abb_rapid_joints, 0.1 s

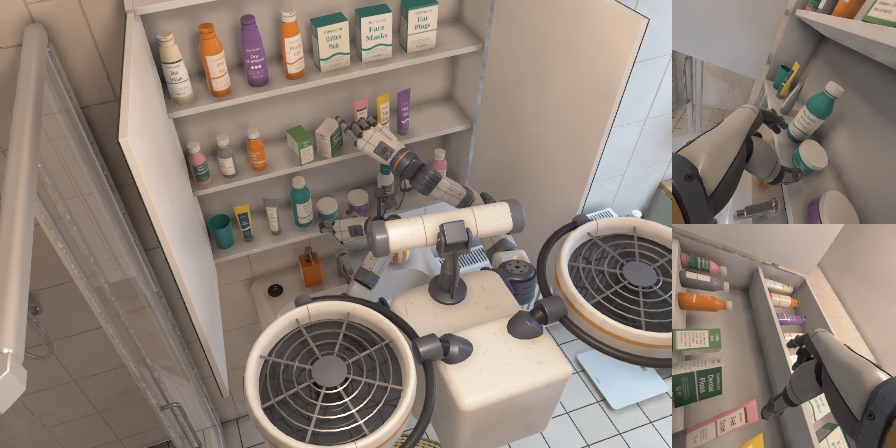R joints 78 15 -42 118 12 -63 -6, 496 36 1674, 100 5 -7, 1 77 64, 72, tips 15 -12 123, 15 106 124, 6 43 75, -10 40 66, -22 39 60. L joints 41 -2 -47 93 -45 -112 138, 550 94 1331, 89 8 -45, 10 -100 0, 67, tips 15 -6 125, 24 -87 126, 6 -88 125, -10 -40 66, -21 -40 60. Torso joints 885. Camera -607 393 2531, 68 -17 -72, -30 -95 -6
T_ROB_R: MoveAbsJ [78.2,15.4,-41.7,117.6,11.7,-62.7,-5.5], vmax, fine, tool0;
T_ROB_R: g_MoveTo 71.7;
T_ROB_R: Set_thumb [15.1,-12.3,123.0];
T_ROB_R: Set_index [15.5,105.5,123.8];
T_ROB_R: Set_middle [6.3,43.2,74.6];
T_ROB_R: Set_ring [-10.1,39.9,65.9];
T_ROB_R: Set_little [-21.5,39.0,59.8];
T_ROB_L: MoveAbsJ [40.8,-1.5,-47.0,93.4,-44.6,-111.6,137.7], vmax, fine, tool0;
T_ROB_L: g_MoveTo 66.7;
T_ROB_L: Set_thumb [15.2,-6.0,124.8];
T_ROB_L: Set_index [23.7,-87.3,125.5];
T_ROB_L: Set_middle [5.8,-88.1,125.3];
T_ROB_L: Set_ring [-10.0,-40.4,66.1];
T_ROB_L: Set_little [-21.3,-39.5,60.0];
Set_torso [885.0];

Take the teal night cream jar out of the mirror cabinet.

T_ROB_R: MoveAbsJ [78.2,15.5,-41.7,117.5,11.7,-62.6,-5.5], vmax, fine, tool0;
T_ROB_R: g_MoveTo 71.3;
T_ROB_R: Set_thumb [14.9,-12.0,123.1];
T_ROB_R: Set_index [15.7,105.6,124.2];
T_ROB_R: Set_middle [6.3,43.2,74.5];
T_ROB_R: Set_ring [-10.1,39.8,65.8];
T_ROB_R: Set_little [-21.2,39.1,59.7];
T_ROB_L: MoveAbsJ [42.9,-2.1,-47.7,89.5,-42.9,-111.7,139.8], vmax, fine, tool0;
T_ROB_L: g_MoveTo 67.1;
T_ROB_L: Set_thumb [15.2,-5.0,124.8];
T_ROB_L: Set_index [23.7,-88.3,125.5];
T_ROB_L: Set_ring [-9.3,-40.4,66.2];
T_ROB_L: Set_little [-21.1,-39.5,60.1];
